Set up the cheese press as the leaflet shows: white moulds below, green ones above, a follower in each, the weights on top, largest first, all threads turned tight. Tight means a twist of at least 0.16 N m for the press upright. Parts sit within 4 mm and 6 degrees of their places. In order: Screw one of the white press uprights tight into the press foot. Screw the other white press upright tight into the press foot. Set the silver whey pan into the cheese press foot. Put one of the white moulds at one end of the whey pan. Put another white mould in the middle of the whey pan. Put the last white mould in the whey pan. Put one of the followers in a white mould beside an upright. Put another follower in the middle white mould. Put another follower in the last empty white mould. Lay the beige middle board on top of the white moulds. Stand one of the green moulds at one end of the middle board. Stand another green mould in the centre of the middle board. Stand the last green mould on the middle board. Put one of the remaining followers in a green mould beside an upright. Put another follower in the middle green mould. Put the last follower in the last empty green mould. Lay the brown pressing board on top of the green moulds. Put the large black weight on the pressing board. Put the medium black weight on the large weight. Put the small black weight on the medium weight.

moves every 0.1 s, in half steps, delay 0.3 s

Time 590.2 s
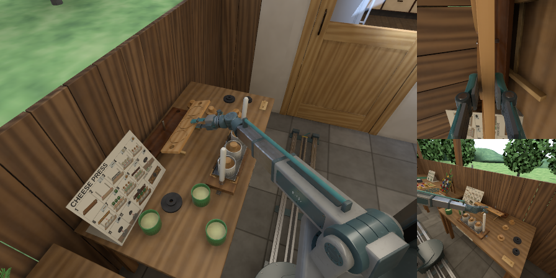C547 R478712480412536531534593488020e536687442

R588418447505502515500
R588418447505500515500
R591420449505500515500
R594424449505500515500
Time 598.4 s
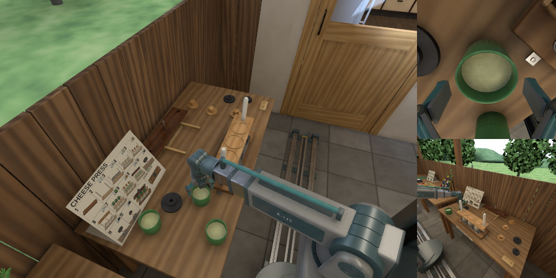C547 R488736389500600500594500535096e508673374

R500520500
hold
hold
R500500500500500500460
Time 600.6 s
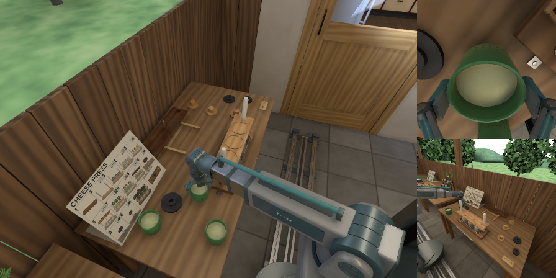C547 R486733391500600500594500535089e506673376

R486396556
R509406569
R539422581
R560440583
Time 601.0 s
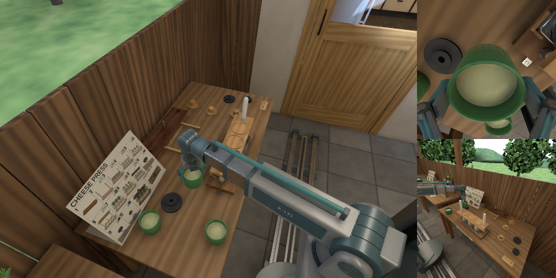C547 R479713398500600500594500535089e499657382

R577460585
R588474584
R595484582
R598488576
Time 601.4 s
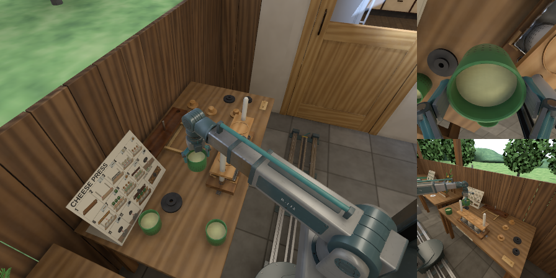C547 R484701410499600500593501535089e503644393

R601492566
R600498552
R589506519
R573516489
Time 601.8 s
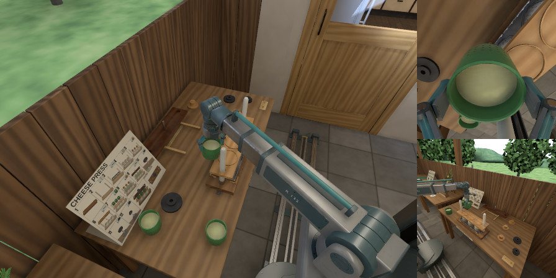C547 R500697425499600500594501535089e517641406

R548522475
R528524477
R510516488
R504508495
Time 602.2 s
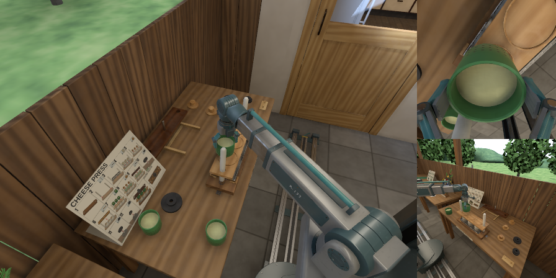C547 R517698430499600500593501535089e531642409

R501500498
hold
hold
R500508500
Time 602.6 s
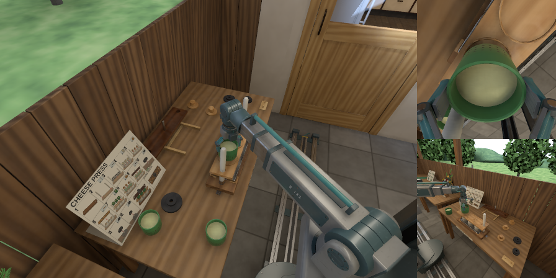C547 R520702427500600500594500535089e534645406

R500516500
R501526498
R501528498
R501524498
R500520500500500500510
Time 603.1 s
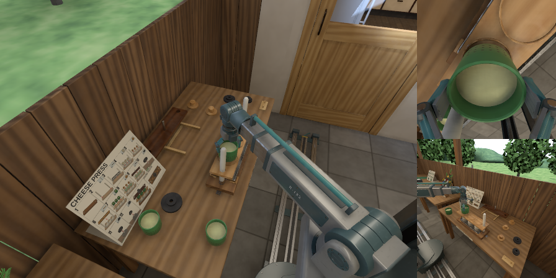C547 R520703427500600500594500535089e534647406

hold
R500504500
hold
hold
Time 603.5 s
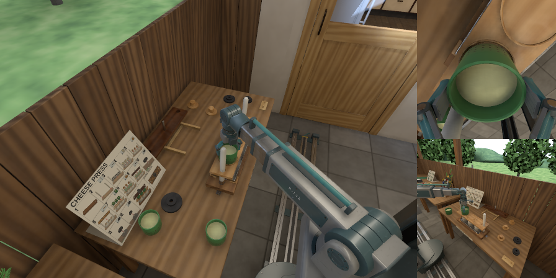C547 R520708427500600500594500535089e534651406

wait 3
R500486500
R498468499
R496436499
R488412495500498500500
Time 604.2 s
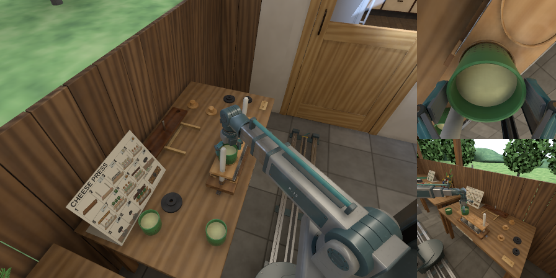C547 R520708427500600500594500535096e534651406

R466404484500496500500
R440414469500494500500
R412444455500494500500
R394478448498494499500
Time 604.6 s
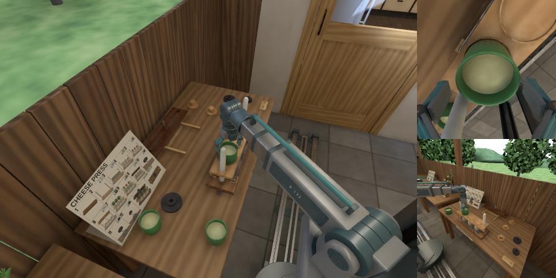C547 R520699427500600500593500536096e533643406

R387510445498494499500
R387528445500494500500
R388540446
R391546446499496502500
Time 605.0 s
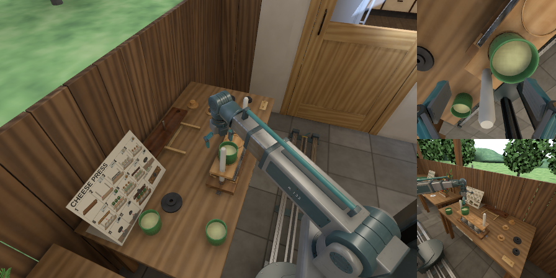C547 R506687420500600500592500539096e522634401

R392550444499496502500
R396550442499494502500
R399552439
R402552436500496500500
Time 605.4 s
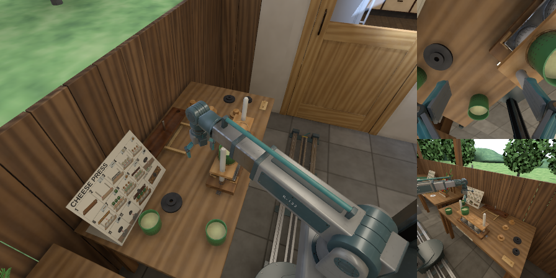C547 R486694410501600500591499542096e504639393

R404554431500496500500
R411554423499496502500
R421556414499496502500
R431556409499496502500
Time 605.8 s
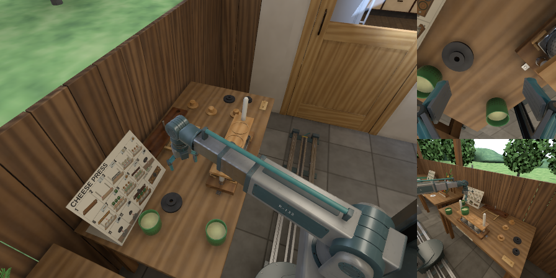C547 R470702401500600500590500544096e488646385

R438558404499496502500
R442560402499496502500
R442562402500494500500
R442562405
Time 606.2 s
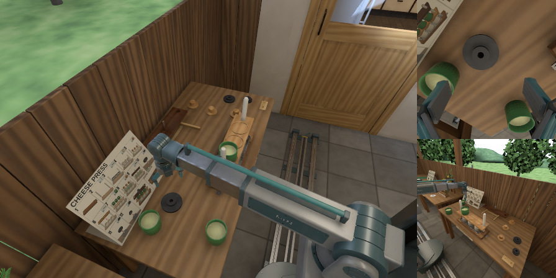C547 R453713385501600500589499546096e475655373

R442562411500496500500
R447558417499496502500
R458546435
R470532455
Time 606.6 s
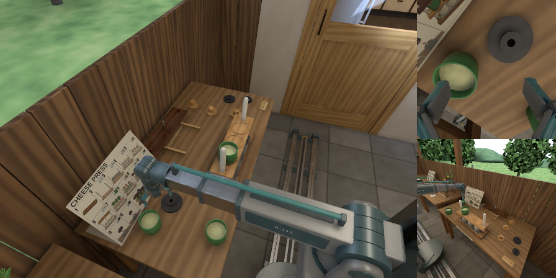C547 R444723370501600500587499549096e465664358

R486516477
hold
hold
R500500500
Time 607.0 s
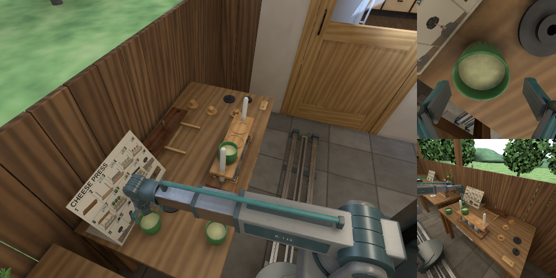C547 R435733355500600500586500551096e458672348

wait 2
R500508500
R500520500
R500536500
R499544502
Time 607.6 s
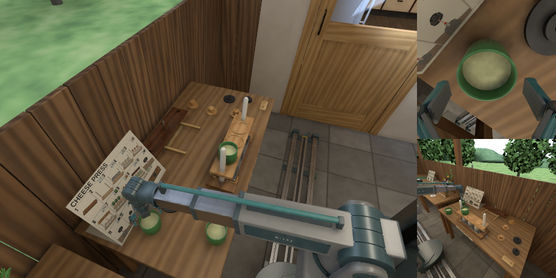C547 R434734354500600500586500551096e457673347

R500542500
R502534501
R500520500
hold
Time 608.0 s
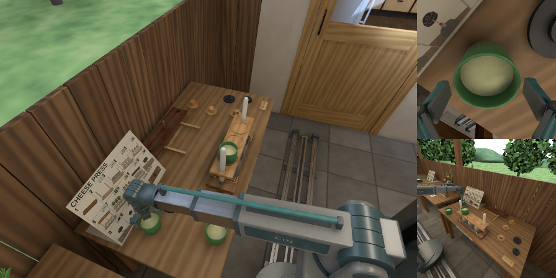C547 R434738354500600500586500551096e457677347

R500502500
R500500500500500500460
R500500500500500500460
R500500500500500500460
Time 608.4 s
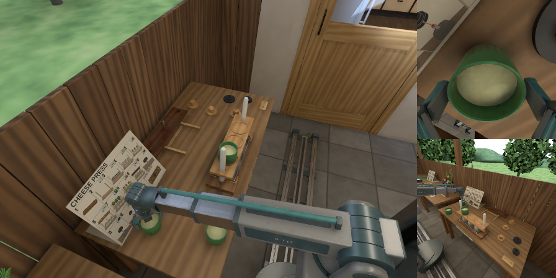C547 R434743354500600500586500551096e457681347

R500500500500500500460
R500500500500500500490
R500500500500500500490
R500500500500500500490
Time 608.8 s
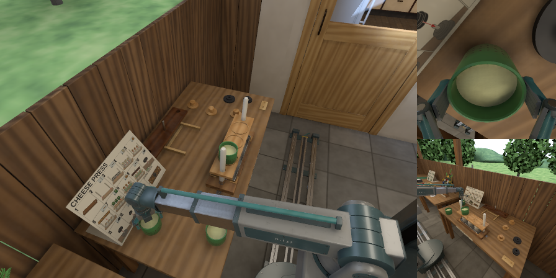C547 R434743354500600500586500551090e457681347

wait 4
R501488498
R502474494
R510450479
R517432462
R526416446
R531412434
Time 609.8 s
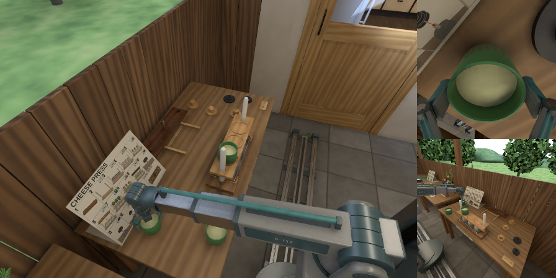C547 R434742354500600500586500551089e457680347

R531414434
R529422438
R522440453
R515460468
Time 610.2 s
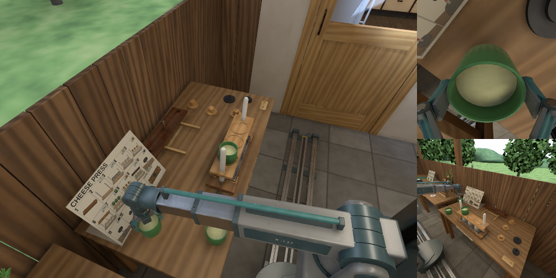C547 R437731347500600500586500551089e462668340

R507480482
hold
hold
hold
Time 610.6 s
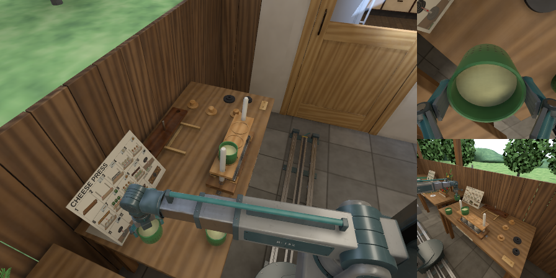C547 R442718337500600500586500551089e467659332

hold
B500497500
B500492500
B500485500
B500478500
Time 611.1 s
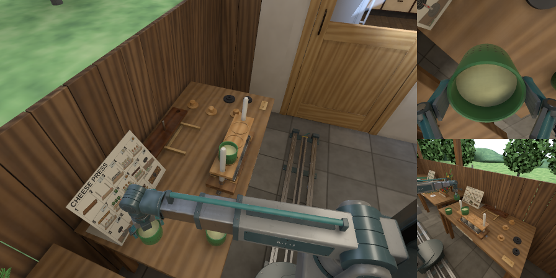C547 R442717335500600500586500551089e467658331

B500472500
B500466500
B500461500
B499456501
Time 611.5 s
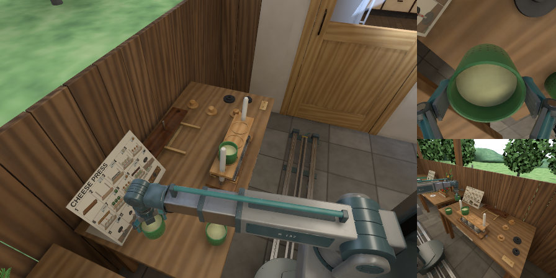C547 R445717342500600500586500551089e469658336

B499451501
B500446500
B500442500
B500438500
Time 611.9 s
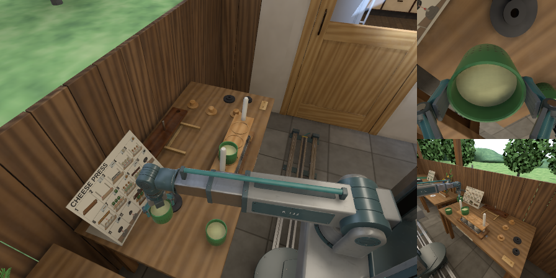C547 R451717359500600500586500551089e474658352

B500435500
B500432500
B500430501
B499428501
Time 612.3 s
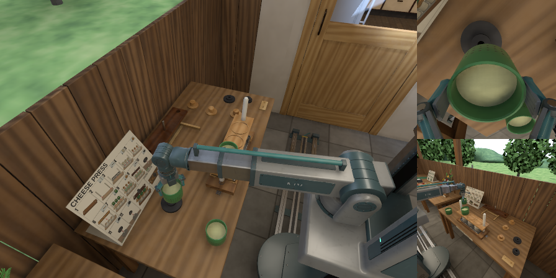C547 R459716383500600500586500551089e482658375

B499427501
B500426500
B500426500
B499427500
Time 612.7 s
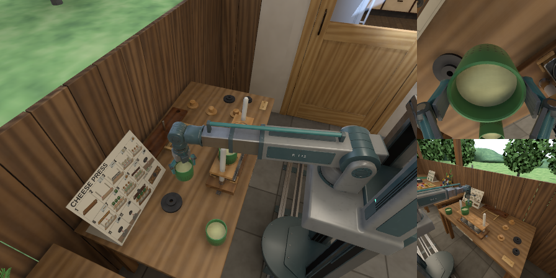C547 R470717412500600500586500551089e493658403

B499428501
B500430501
B500432500
B499434500
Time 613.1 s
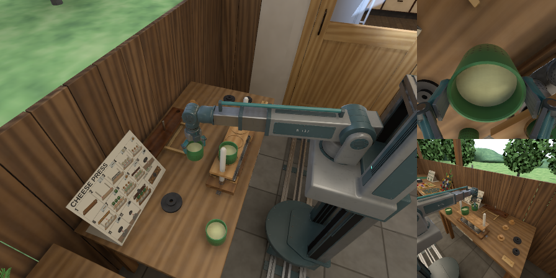C547 R480717442500600500586500551089e503658434

B499437500
B500441501
B500445500
B499450500
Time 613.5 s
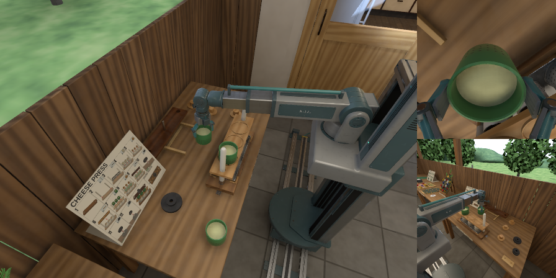C547 R490716469500600500586500551089e513658462

B500455500
B500460501
B499465500
B500471500
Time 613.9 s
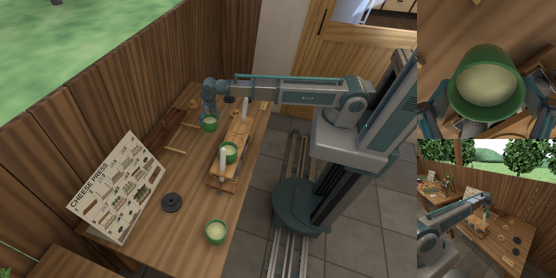C547 R498716491500600500586500551089e521658484

B500477500
B500484500
B500490500
hold
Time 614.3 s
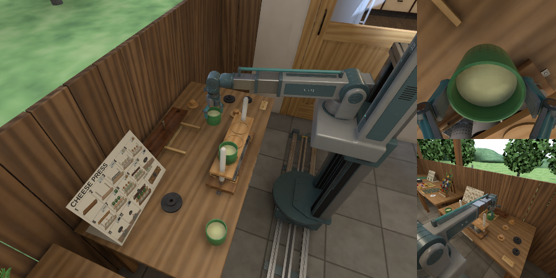C547 R502716503500600500586500551089e526658499

hold
hold
R501486490
R505472478
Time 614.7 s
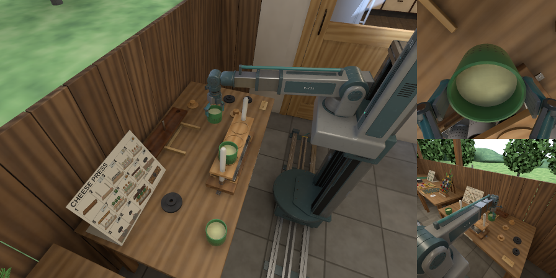C547 R503716508500600500586500551089e528658503

R511450451
R516434427
R527430404
R537440392
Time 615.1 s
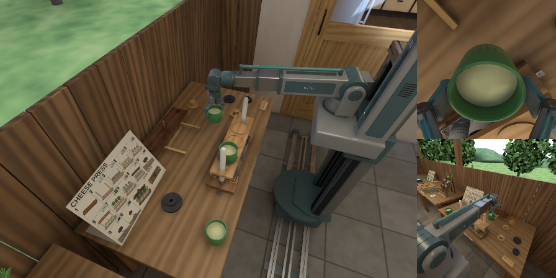C547 R504715506500600500586500551089e528656502

R553458387
R562474385
R569484383
R571490384
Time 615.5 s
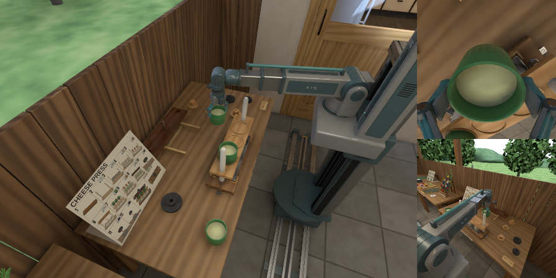C547 R509703488500600500586500551089e533647489

R568494387
R563498396
R548506420
R533510447
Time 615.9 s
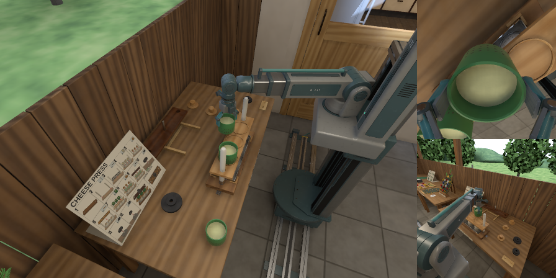C547 R521700468500600500586500551089e544644472

R515510473
hold
hold
hold
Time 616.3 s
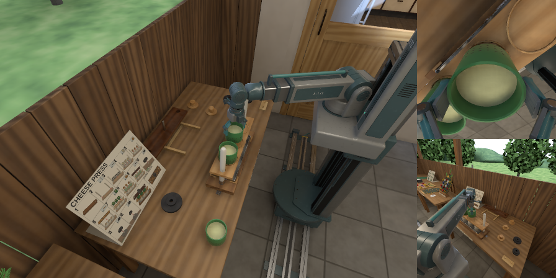C547 R529701455500600500586500551089e553645459

hold
hold
R502498501
R502498504
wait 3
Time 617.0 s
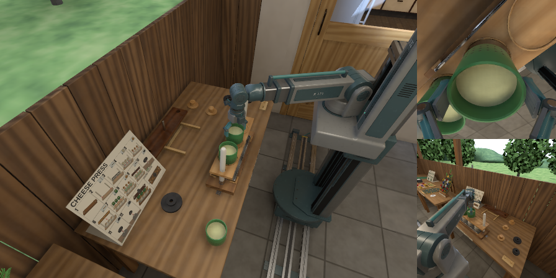C547 R529702453500600500586500551089e554645458

R501508498
R501516498
R501526498
R500528500
R500524500
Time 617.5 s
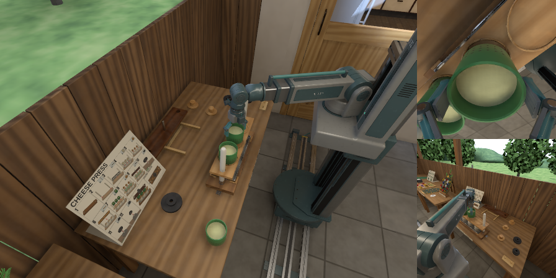C547 R530702454500600500586500551089e554646459

R500520500500502500510
hold
hold
hold
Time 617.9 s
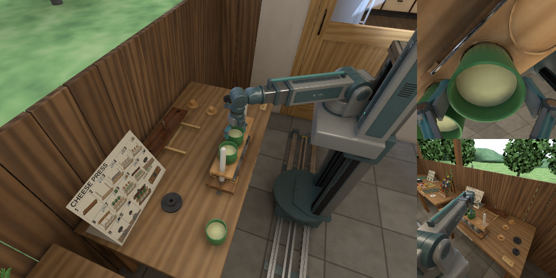C547 R530707454500600500586500551089e554650459

hold
hold
R500486500
R500468500
R501436496
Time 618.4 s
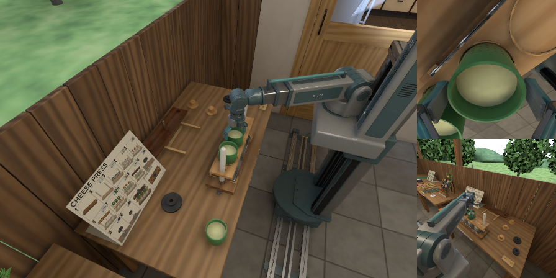C547 R530708454500600500586500550096e554651459

R505412488
R514406462
R522422435
R533460407
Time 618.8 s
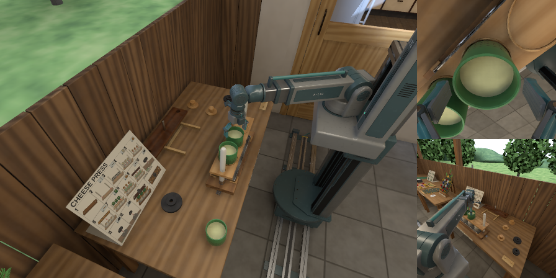C547 R530703454500600500586500550096e554647458

R537498389
R538528382
R534544381
R525552382
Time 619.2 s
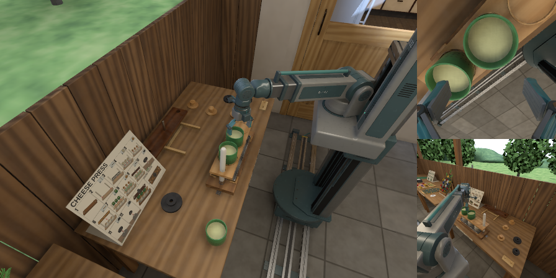C547 R534689441500600500586500550096e557635451

R515554381
R504554379
R494556381
R483556382
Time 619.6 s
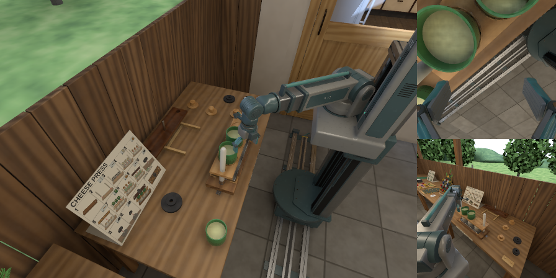C547 R540697420500600500586500550096e562641433

R476556384
R467554385
R462554388
R455554390
